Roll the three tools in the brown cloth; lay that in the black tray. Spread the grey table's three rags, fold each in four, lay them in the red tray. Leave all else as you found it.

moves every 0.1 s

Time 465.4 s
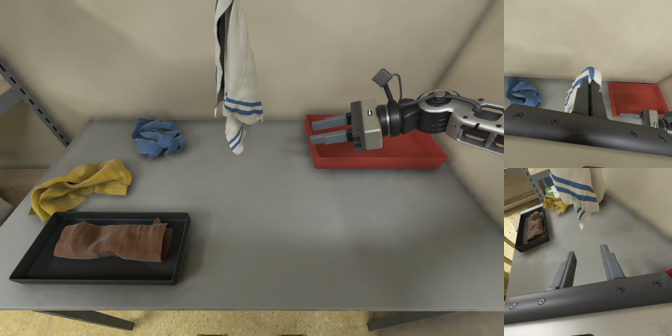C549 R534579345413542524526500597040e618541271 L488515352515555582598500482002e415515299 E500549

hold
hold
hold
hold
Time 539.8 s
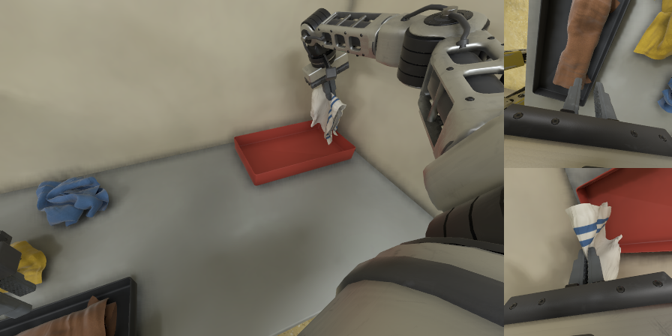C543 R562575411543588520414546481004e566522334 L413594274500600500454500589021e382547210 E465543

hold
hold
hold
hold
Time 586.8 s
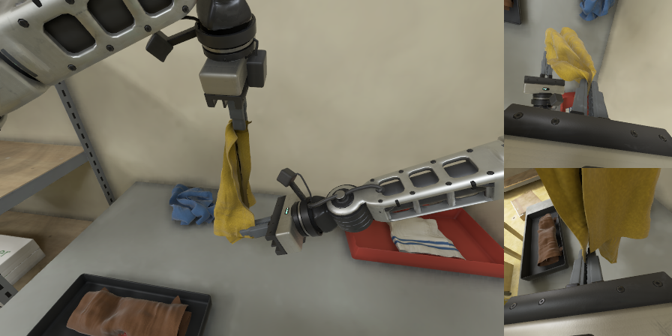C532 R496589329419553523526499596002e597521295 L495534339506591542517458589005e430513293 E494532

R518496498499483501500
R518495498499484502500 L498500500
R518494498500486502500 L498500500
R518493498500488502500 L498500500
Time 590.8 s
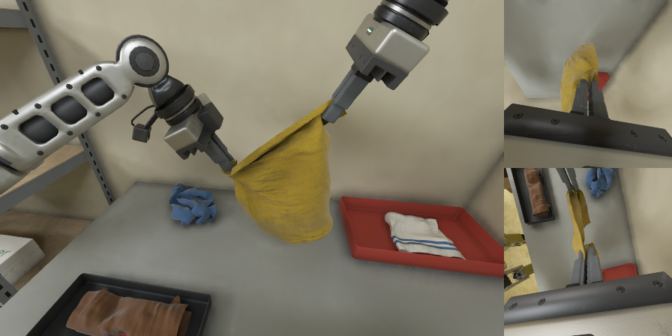C532 R529527332463590524516481597002e603493273 L490556340551585515509477597005e412540290 E494532

R492479505505503495500 L514518498496501493500
R491480505505503495500 L516519498496501493500e503514500
R490482504505502496500e483483498 L518517497496502493500
R491484504504502496500 L518517497497502494500
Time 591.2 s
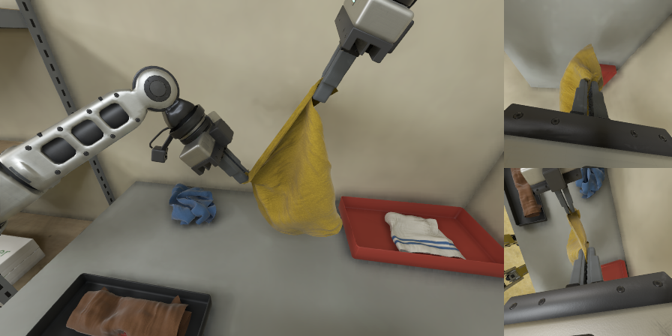C532 R525520334471591530518474595002e596487273 L497562339561579509509482598005e413546290 E494532

R493485503504502497500 L516516497497501495500
R495488503503502498500 L511514498498501497500
R497489502503501500500 L507513499498501498506
R499491502
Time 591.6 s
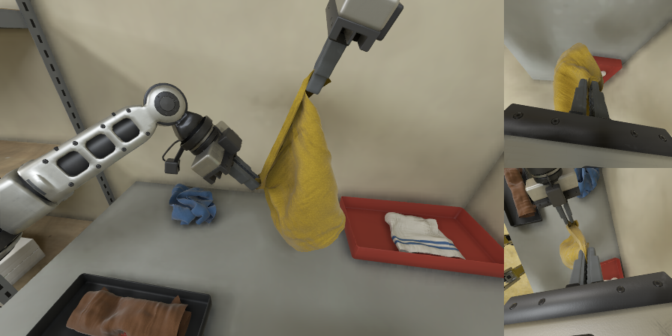C532 R522516335475590535519470593002e592483273 L502567338566575506509484598011e415551290 E494532

R500492501 L499510500499500501523
R501499500500500500500 L499502500
R500500500 L498501500500500500511
L498500500
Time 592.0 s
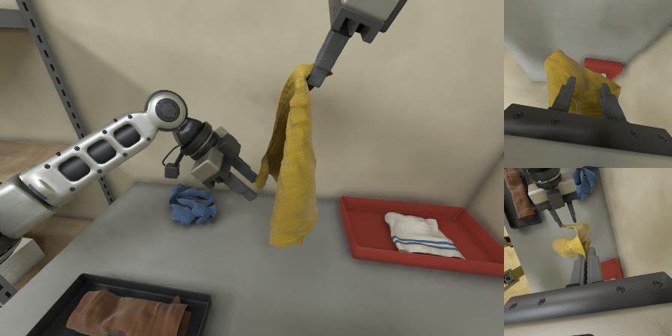C532 R523515335474590535519469593002e592483273 L501568338566574506509484598040e415552290 E494532

L497500500500500499500
R500500500 L493501501
L488501502500500498497
L482501502500500497500
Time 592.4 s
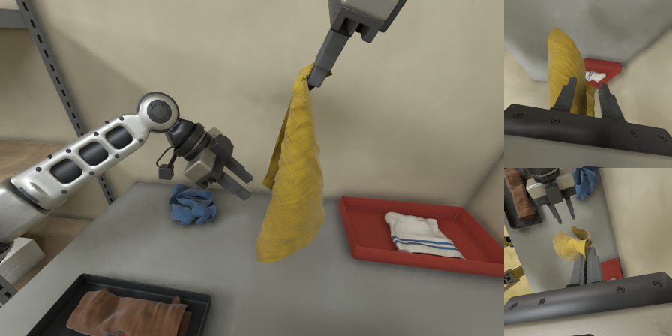C532 R523515335474590535519470593002e592483273 L497568339568573506508484598037e412553288 E494532

L477501502500500497500
L474500502500501498500
L474500502499501498500
L477501502499500498500
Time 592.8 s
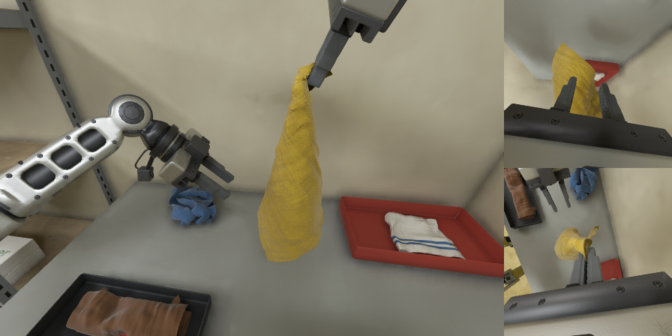C532 R523515335474590535519470593002e592483273 L487568340571570505509484598037e406555284 E494532

L482501501500500498497
L490500500
L497500500
hold
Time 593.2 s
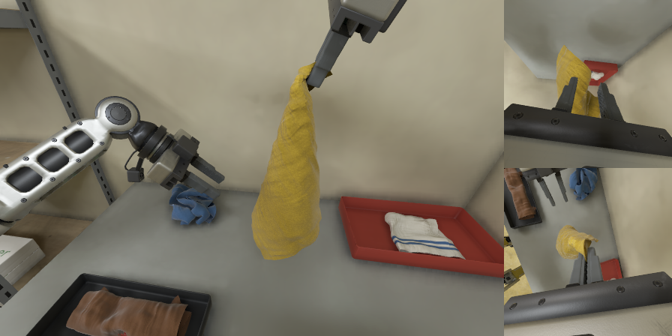C532 R523515335474590535519470593002e592483273 L483568340572569505508484598034e404556282 E494532

hold
hold
hold
hold
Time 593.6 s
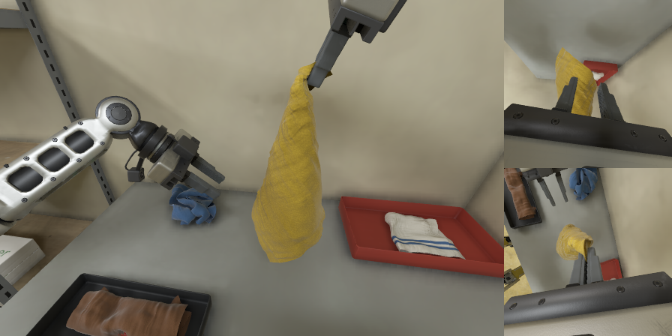C532 R523515335474590535519470593002e592483273 L483568340572570505508484598034e404556282 E494532

hold
hold
hold
hold
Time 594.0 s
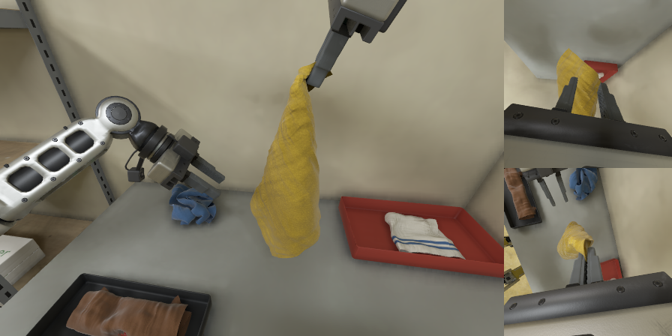C532 R523515335474590535519470593002e592483273 L483568340572570505508484598034e404556282 E494532

hold
hold
hold
hold
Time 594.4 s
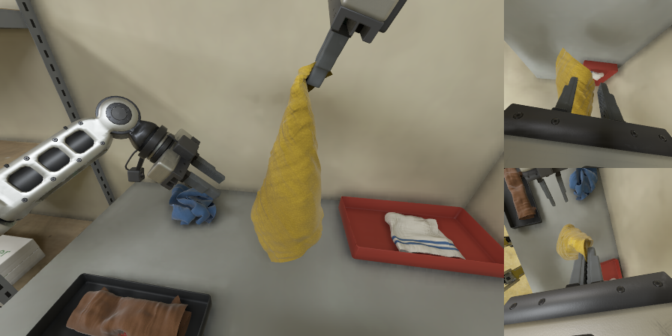C532 R523515335474590535519470593002e592483273 L483568340572570505508484598034e404556282 E494532

hold
hold
hold
hold
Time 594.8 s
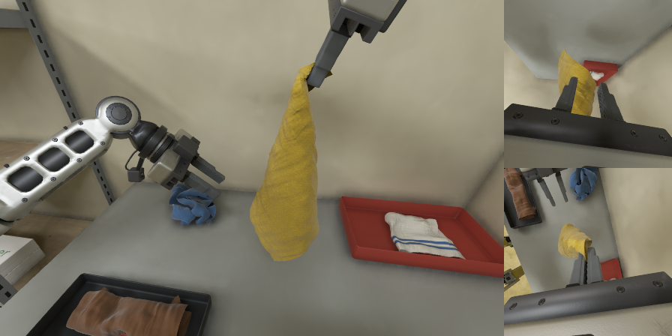C532 R523515335474590535519470593002e592483273 L483568340572570505508484598034e404556282 E494532

hold
hold
hold
hold
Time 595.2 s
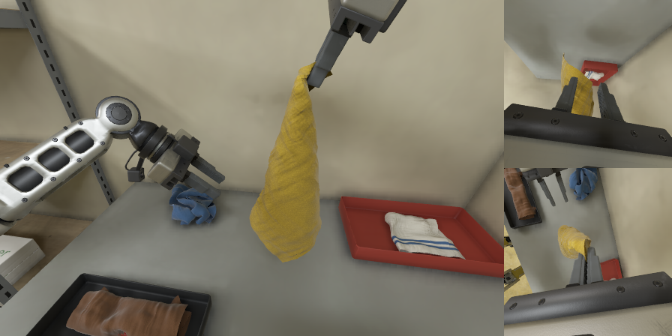C532 R523515335474590535519470593002e592483273 L483568340572570505508484598034e404556282 E494532

hold
hold
hold
hold
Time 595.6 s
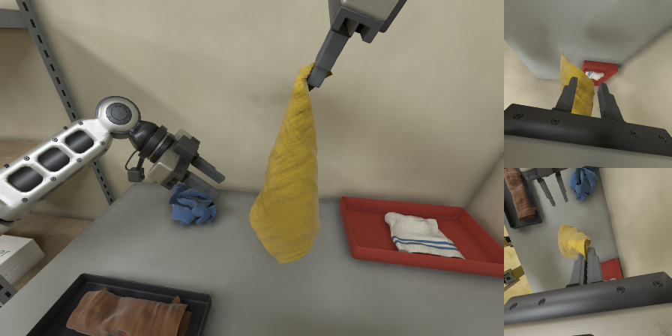C532 R523515335474590535519470593002e592483273 L483568340572570505508484598034e404556282 E494532

hold
hold
hold
hold
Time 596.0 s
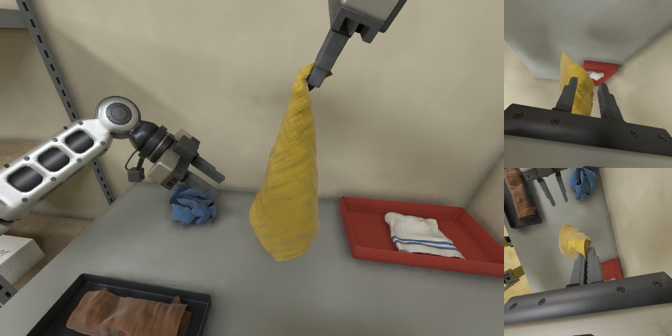C532 R523515335474590535519470593002e592483273 L483568340572570505508484598034e404556282 E494532

hold
hold
hold
hold
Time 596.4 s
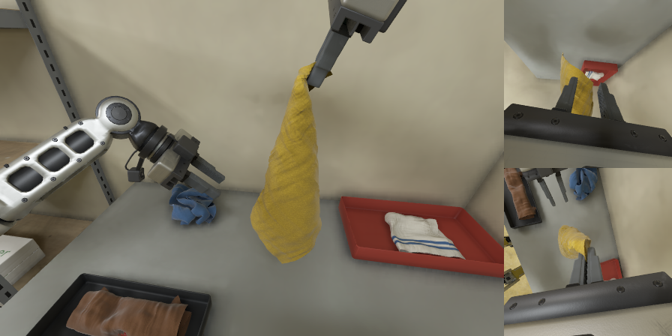C532 R523515335474590535519470593002e592483273 L483568340572570505508484598034e404556282 E494532

hold
hold
hold
hold
